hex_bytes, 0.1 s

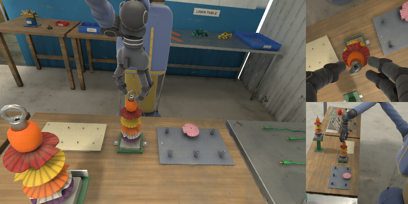R -45 362 533, 0 100 0, 92 0 -39, 40, tips 0 -34 176, 15 30 178, -15 29 178. Base. Camera 655, 5 60 80, 100 -9 0

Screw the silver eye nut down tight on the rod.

8077FE7FA7FC80559FBF3800800800800800800800800800800800800
